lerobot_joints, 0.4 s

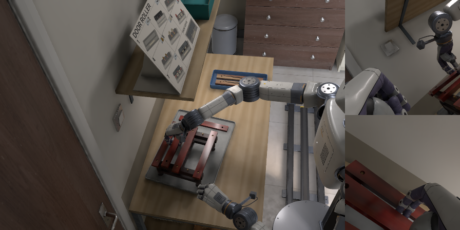R joints 78 25 -76 66 45 -75 62, 743 -179 144, 0 1 -100, 95 -32 -1, 30, tips 15 24 124, 24 69 125, 6 68 126, -10 42 56, -22 42 51. L joints 42 54 -49 113 -146 16 -149, 608 122 222, 58 -47 -67, -52 42 -74, 0, tips 21 -44 81, 18 -48 124, 6 -44 74, -10 -40 66, -22 -38 59. Torso joints 684. Base. Camera 561 825 1504, 11 -65 -75, -99 -5 -10
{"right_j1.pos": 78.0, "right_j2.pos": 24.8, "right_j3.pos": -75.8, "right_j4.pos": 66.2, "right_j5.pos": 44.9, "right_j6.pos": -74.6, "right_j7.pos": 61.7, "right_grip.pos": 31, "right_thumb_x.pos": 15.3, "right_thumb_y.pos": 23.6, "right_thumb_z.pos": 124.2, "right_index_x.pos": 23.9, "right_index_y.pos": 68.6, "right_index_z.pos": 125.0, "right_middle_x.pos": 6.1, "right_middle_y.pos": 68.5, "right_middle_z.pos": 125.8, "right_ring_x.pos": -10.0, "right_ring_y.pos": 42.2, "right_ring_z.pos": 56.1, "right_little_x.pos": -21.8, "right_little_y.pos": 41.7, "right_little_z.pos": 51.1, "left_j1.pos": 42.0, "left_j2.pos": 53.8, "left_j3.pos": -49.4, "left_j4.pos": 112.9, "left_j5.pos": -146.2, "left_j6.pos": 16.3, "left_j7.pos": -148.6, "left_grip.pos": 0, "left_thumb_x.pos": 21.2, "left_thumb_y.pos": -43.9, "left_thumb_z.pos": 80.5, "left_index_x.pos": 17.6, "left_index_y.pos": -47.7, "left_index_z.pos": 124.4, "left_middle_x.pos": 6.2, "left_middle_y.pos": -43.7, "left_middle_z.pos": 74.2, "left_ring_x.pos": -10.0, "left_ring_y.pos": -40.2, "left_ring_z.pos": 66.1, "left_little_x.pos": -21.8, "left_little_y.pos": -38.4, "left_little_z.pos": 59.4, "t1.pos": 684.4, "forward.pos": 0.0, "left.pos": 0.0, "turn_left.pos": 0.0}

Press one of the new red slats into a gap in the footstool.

{"right_j1.pos": 77.8, "right_j2.pos": 24.7, "right_j3.pos": -75.9, "right_j4.pos": 66.0, "right_j5.pos": 44.6, "right_j6.pos": -74.4, "right_j7.pos": 61.8, "right_grip.pos": 16, "right_thumb_x.pos": 16.2, "right_thumb_y.pos": 32.5, "right_thumb_z.pos": 122.7, "right_index_x.pos": 23.2, "right_index_y.pos": 65.5, "right_index_z.pos": 124.4, "right_middle_x.pos": 6.0, "right_middle_y.pos": 64.0, "right_middle_z.pos": 124.1, "right_ring_x.pos": -10.5, "right_ring_y.pos": 41.8, "right_ring_z.pos": 56.5, "right_little_x.pos": -21.2, "right_little_y.pos": 41.0, "right_little_z.pos": 51.8, "left_j1.pos": 42.0, "left_j2.pos": 53.8, "left_j3.pos": -49.4, "left_j4.pos": 113.0, "left_j5.pos": -146.2, "left_j6.pos": 16.3, "left_j7.pos": -148.6, "left_grip.pos": 0, "left_thumb_x.pos": 21.2, "left_thumb_y.pos": -44.6, "left_thumb_z.pos": 80.4, "left_index_x.pos": 17.6, "left_index_y.pos": -47.7, "left_index_z.pos": 124.4, "left_middle_x.pos": 5.7, "left_middle_y.pos": -43.3, "left_middle_z.pos": 74.1, "left_ring_x.pos": -10.0, "left_ring_y.pos": -40.2, "left_ring_z.pos": 66.0, "left_little_x.pos": -22.3, "left_little_y.pos": -38.1, "left_little_z.pos": 60.2, "t1.pos": 684.4, "forward.pos": 0.0, "left.pos": 0.0, "turn_left.pos": 0.0}
